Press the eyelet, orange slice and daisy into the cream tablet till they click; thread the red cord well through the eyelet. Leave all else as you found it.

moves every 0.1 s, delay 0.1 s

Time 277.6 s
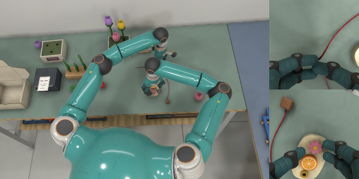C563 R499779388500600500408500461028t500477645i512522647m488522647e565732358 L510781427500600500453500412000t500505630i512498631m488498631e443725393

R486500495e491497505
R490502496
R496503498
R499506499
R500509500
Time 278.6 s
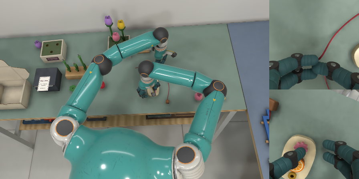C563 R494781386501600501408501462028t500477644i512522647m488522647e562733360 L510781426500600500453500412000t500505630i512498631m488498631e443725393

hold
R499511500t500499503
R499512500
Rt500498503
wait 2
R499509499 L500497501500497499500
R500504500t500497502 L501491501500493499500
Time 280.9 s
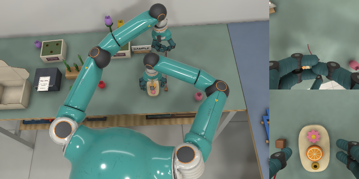C563 R499778393500600500400500500074t500454645i512544647m488545647e564731359 L515745422513599491598486484000t500505630i512498631m488498631e445707391

L505492496492458501500
L504493496491458501500
L504493496490459501500
L504494497490463501500
L504495497492467502500
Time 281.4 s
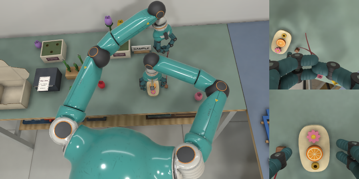C563 R499778393500600500400500500074t500454645i512544647m488545647e564731359 L517741420519597488585490552000t500505630i512498631m488498631e444706391

L503496497493473502500
L502497498494478501500
L501498499496484501500
L501499499497490501500
L501499500498495500500
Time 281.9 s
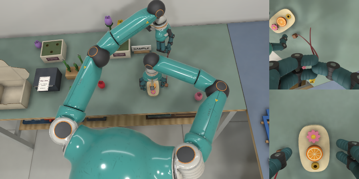C563 R499778393500600500400500500074t500454645i512544647m488545647e564731359 L519739419522597486556499583000t500505630i512498631m488498631e444705391

hold
hold
hold
hold
hold
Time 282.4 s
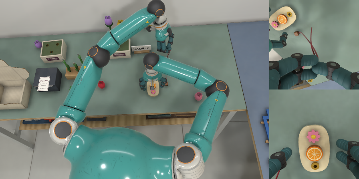C563 R499778393500600500400500500074t500454645i512544647m488545647e564731359 L519739419522596486554500584000t500505630i512498631m488498631e444705391

hold
hold
hold
hold
hold
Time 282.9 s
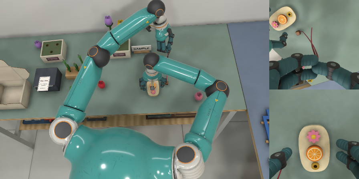C563 R499778393500600500400500500074t500454645i512544647m488545647e564731359 L519739419522596486554500584000t500505630i512498631m488498631e444705391

hold
hold
hold
hold
hold
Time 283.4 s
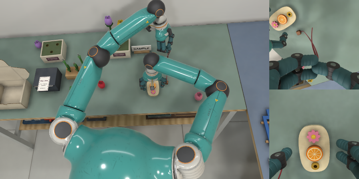C563 R499778393500600500400500500074t500454645i512544647m488545647e564731359 L519739419522596486554500584000t500505630i512498631m488498631e444705391

hold
hold
hold
hold
hold
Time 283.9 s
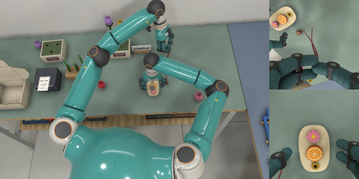C563 R499778393500600500400500500074t500454645i512544647m488545647e564731359 L519739419522596486554500584000t500505630i512498631m488498631e444705391

hold
hold
hold
hold
hold
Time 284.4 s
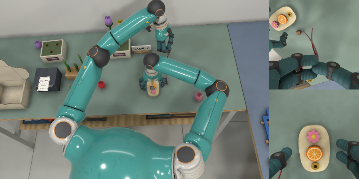C563 R499778393500600500400500500074t500454645i512544647m488545647e564731359 L519739419522596486554500584000t500505630i512498631m488498631e444705391

hold
hold
hold
hold
R500503500
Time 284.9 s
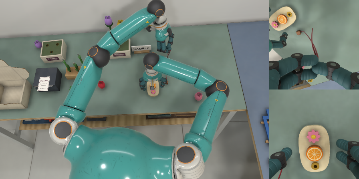C563 R499778393500600500400500500074t500454645i512544647m488545647e564731359 L519739419522596486554500584000t500505630i512498631m488498631e444705391

R500506500
R500509500
R501512499
R501512499
R500511500
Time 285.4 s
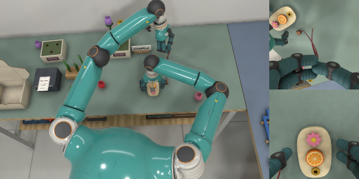C563 R500783393500600500400500500074t500454645i512544647m488545647e564734358 L519739419522596486554500584000t500505630i512498631m488498631e444705391

R500508500
R500506500
hold
hold
Rt500504500i500496500m500496500
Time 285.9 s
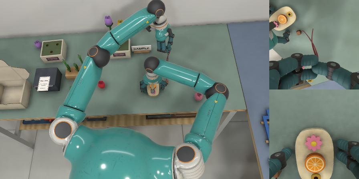C563 R500785393500600500400500500073t500454645i512544647m488545647e565736358 L519739419522596486554500584000t500505630i512498631m488498631e444705391

Rt500512500i500489500m500488500
Rt500505500i500496500m500496500
Rt500510499i500491499m500492499
Rt500515497i500489498m500488498
Rt500516497i500488498m500487498
Rt500517497i500486498m500485498
Rt500517497m500484498
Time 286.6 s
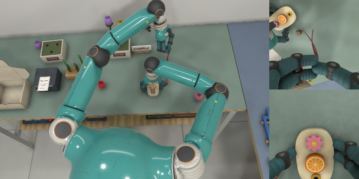C563 R499786393500600500400500500058t500463645i512537646m488539646e565736358 L519739419522596486554500584000t500505630i512498631m488498631e444705391

hold
hold
hold
hold
R500498500
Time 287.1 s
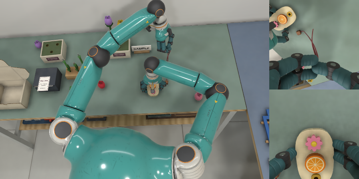C563 R499786393500600500400500500057t500463645i512537646m488538646e565736358 L519739419522596486554500584000t500505630i512498631m488498631e444705391

R501495500500499500500
R506488499500495501500
R512482498501489501500
R519479496502483502500
R526478496502478503500e527485484
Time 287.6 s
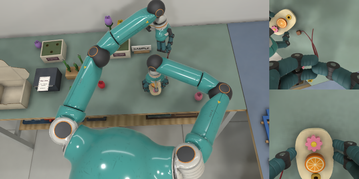C563 R503780392498600501401499488057t500463645i512537646m488538646e567733357 L519739419522596486554500584000t500505630i512498631m488498631e444705391

R531479497502475503500
R534482498502474503500
R536487501502473503500
R537491505503473502500
R536496510504473502500
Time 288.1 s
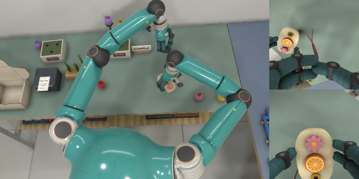C563 R521770391491600504418495443057t500463645i512537646m488538646e582727346 L519739419522596486554500584000t500505630i512498631m488498631e444705391

R535500514504474502500
R532503520504474502500
R527506524504474502500
R521509529505475502500
R516511532505476502500
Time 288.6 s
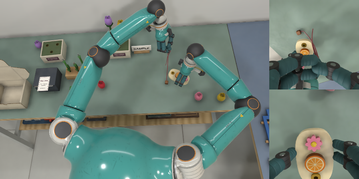C563 R538771402484599506454498411057t500463645i512537646m488538646e589728339 L519739419522596486554500584000t500505630i512498631m488498631e444705391

R509511534506475501500
R503511534507475501500
R493511530508476502500
R484511525508476503500
R478508517507479502500
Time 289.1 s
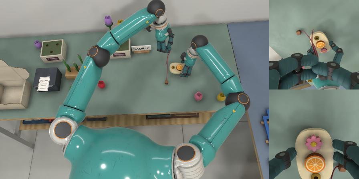C563 R538778420476597509502510401057t500463645i512537646m488538646e580733347 L519739419522596486554500584000t500505630i512498631m488498631e444705391

R477506510506483502500e490503508
R482504504505488501500
R489502501503494501500
R495500501
R498500500501499500500
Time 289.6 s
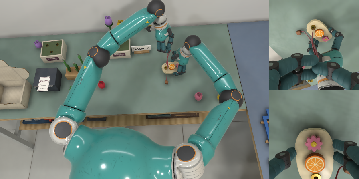C563 R530780423473596511521517404057t500463645i512537646m488538646e577735350 L519739419522596486554500584000t500505630i512498631m488498631e444705391

hold
R500499500500500500500
hold
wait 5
R500498500
R500495501
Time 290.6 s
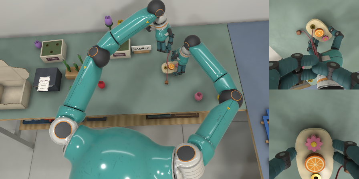C563 R530780423473596511521517404057t500463645i512537646m488538646e577735350 L519739419522596486554500584000t500505630i512498631m488498631e444705391

R501492502
R501491502
R500491500
R500491499
R501490499
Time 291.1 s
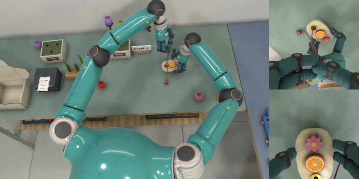C563 R530776424473596511521517404057t500463645i512537646m488538646e576733351 L519739419522596486554500584000t500505630i512498631m488498631e444705391

R501489499
R501488498
R501488498
R501490498
R501493499
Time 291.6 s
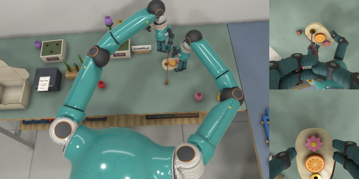C563 R530770423473596511521518404057t500463645i512537646m488538646e577730350 L519739419522596486554500584000t500505630i512498631m488498631e444705391

hold
R500499500
hold
hold
R501499500499500500500 L500503500
R502497501498500499500 L500507500
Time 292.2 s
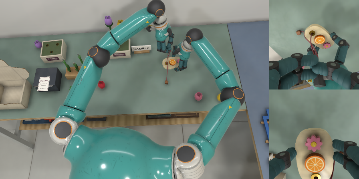C563 R531768423473596511521517404057t500463645i512537646m488538646e577729351 L519740419522596486554500584000t500505630i512498631m488498631e444705391

R504495501497500497500 L499513500
R505493501495499496500 L499517500
R506492501494499496500 L500520500
R506491501494500496500 L501521500
R507491501495500496500 L500521500
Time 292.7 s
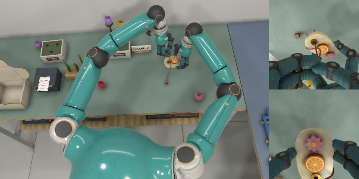C563 R533765423479598502523507403057t500463645i512537646m488538646e572725354 L519749419522596486554500584000t500505630i512498631m488498631e442711393

R506492501495499496500 L500518500
R504494501496499497500 L500514500
R503496500497500498500 L500509500
L500505500
R500499500
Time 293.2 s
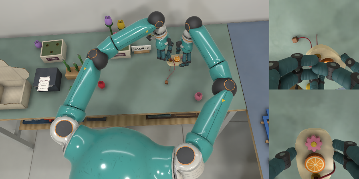C563 R536762423483598496524500403057t500463645i512537646m488538646e568722357 L519756419522596486554500584000t500505630i512498631m488498631e441714394

hold
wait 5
R502504498 L502504498
R505509495 L504509495
R508516492501500499500 L506517491e501513501
R510520489501500498500 L509522489e502516500
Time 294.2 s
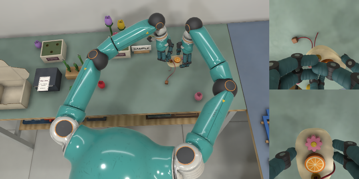C563 R537764422483598496524500403057t500463645i512537646m488538646e570723356 L520758418522596486554500584000t500505630i512498631m488498631e441716394

R511524487500500498500 L511525487
R512525486500500498500 L510526486
R511525486 L510527487
R510523488501500498500 L509525488
R508519491501500497500e510505491 L507521491
